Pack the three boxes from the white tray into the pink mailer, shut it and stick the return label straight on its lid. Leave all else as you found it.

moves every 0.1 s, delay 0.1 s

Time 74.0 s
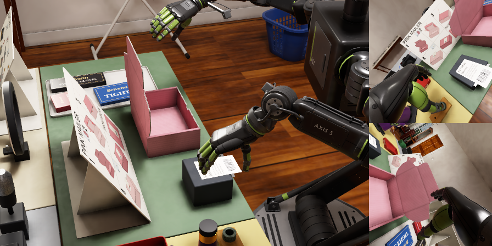C535 R487683625445583490457461418096t515488623i521606624m504606625r487607622l472604602e572673702 L526697483500600500599500488079t515501624i521406626m504406625r488405622l472405607e616662443

R529528506506497477500
R529524505505496479500
R528519505504495481500
R526515505504496484500
R523511504503496487500e500504499
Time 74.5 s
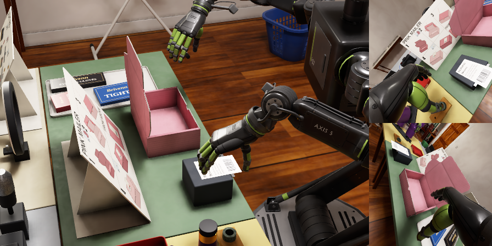C535 R504698628482598496454488412096t515488623i521606624m504606625r487607622l472604602e573672702 L526697483500600500599500488079t515501624i521406626m504406625r488405622l472405607e616662443

R519508503502496489500
R515506503502497491500
R511504502502498493500
R507501501501498496500
hold
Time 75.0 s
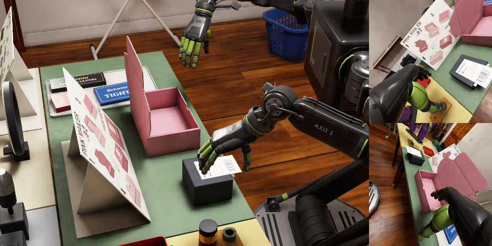C535 R513702630499600500458500409096t515488623i521606624m504606625r487607622l472604602e573673702 L526697483500600500599500488079t515501624i521406626m504406625r488405622l472405607e616662443

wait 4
R501499501
hold
hold
hold
Rt500498500i500503499m500501500
Rt500492496i500510495m500506497r500503499l500501499
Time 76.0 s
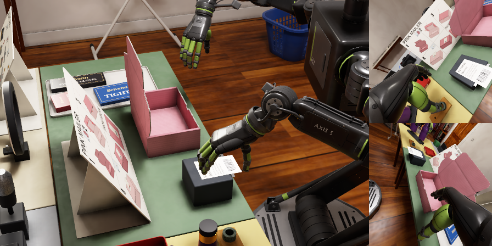C535 R514702630500600500458500409096t515488623i521606624m504606625r487607622l472604602e573673702 L526697483500600500599500488079t515501624i521406626m504406625r488405622l472405607e616662443

Rt500484491i500515491m500514491r500509495l499506496
Rt501481486i500521485m500516488r500518488l498513490
Rt502484488i500517487m500516488r500519486l498516486
Rt499491492m500511492l499514486
Ri500503496m500506495r500507494l499509490
